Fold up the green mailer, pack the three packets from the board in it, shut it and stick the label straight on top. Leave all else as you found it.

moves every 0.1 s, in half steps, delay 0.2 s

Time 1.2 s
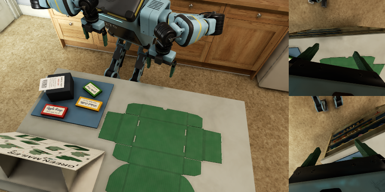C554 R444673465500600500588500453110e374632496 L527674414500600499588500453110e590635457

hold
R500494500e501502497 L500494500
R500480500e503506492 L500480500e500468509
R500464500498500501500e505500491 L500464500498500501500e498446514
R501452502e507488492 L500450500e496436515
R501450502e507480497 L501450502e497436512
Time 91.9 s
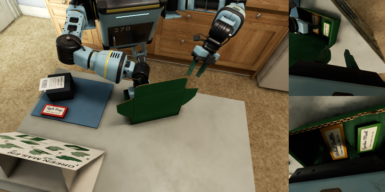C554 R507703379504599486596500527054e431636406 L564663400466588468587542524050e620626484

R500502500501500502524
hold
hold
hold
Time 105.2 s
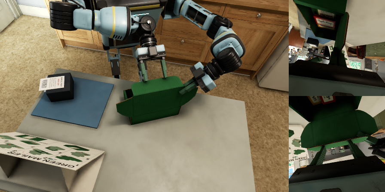C554 R520647380522556420596500527072e432603414 L545657371426564478527498404002e599640456

Re501496502
hold
R475494499514500497468 L501500502500500500514
R430484498538496491500
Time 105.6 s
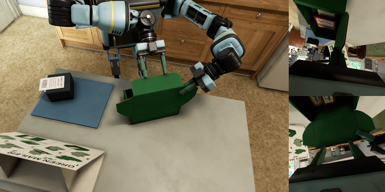C554 R520645381522558422596500527072e431601416 L545657371426564479527499404002e599640456

R396478497552492484500
R389480496556492482500
R412488489541480489500
R450504475516456497500e423542506
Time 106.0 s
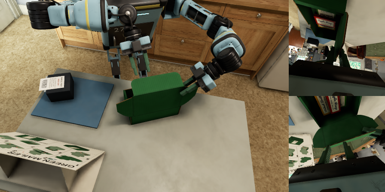C554 R504641381530576442595484528040e413604415 L545657371426564479527499404016e599640456

R472516465499442503500 L506504499501500497500
R476518460493440503500 L512506501502500495500
R477518462490440503500 L515506504504500494500
R477518462489440501500 L520506504505500491500
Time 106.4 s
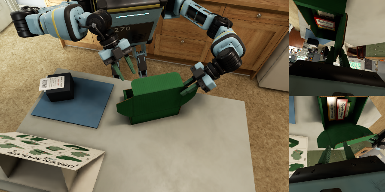C554 R493642375546581464581479555040e395613416 L546657371427565479527499404016e599640456

R477518462490440503500 L520506504505500491500
R477518462490438503500 L518508505505500491500
R480518463490438503500e520526486 L520510504505500491500
R480518463490440503500e531518485 L520508504505500491500e501486502
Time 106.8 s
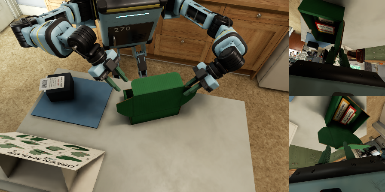C554 R487646366557580482548485587040e391623414 L550658372431570481527500404016e599639456

R478516464489440501500e543514479 L520508504505500491500
R477516462489438501500e555510480 L520506504505500491500
R484524468490446503500 L519512506506500490500
R498534479492458502500 L520508504505498491500
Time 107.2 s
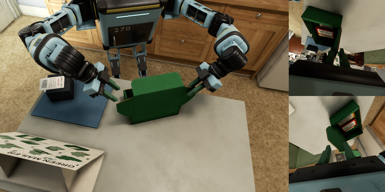C554 R482650358559580504504492600040e398628411 L554660373436575483527502404016e599636456

R515548490495472503500 L520508504505498491500
R535558503 L521506506505500491500
R533550508 L513506505503500492500
R516526506 L505504502
